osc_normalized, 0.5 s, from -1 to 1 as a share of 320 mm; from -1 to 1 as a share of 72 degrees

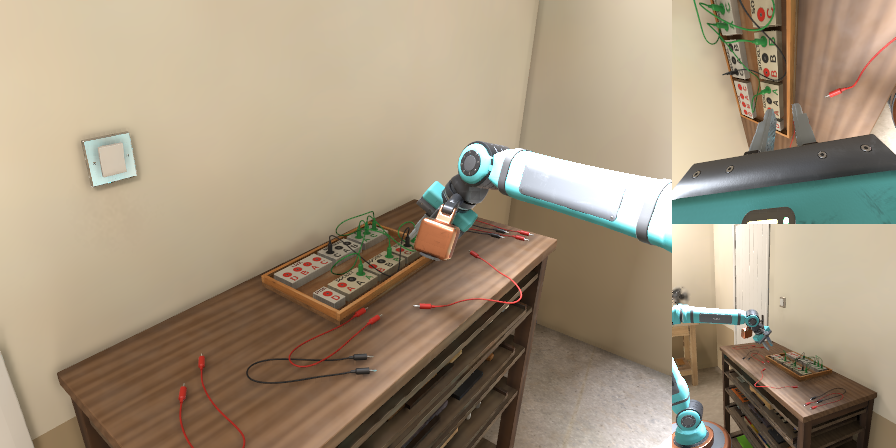R 540 25 161, 53 20 -83, -71 -43 -56, 24. Base. Camera -187 695 632, 77 -48 -41, -54 -84 -1

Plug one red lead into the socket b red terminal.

[-0.058, -0.007, -0.113, 0.378, 0.179, -0.338, 0.56, 0.000, 0.000, 0.000]
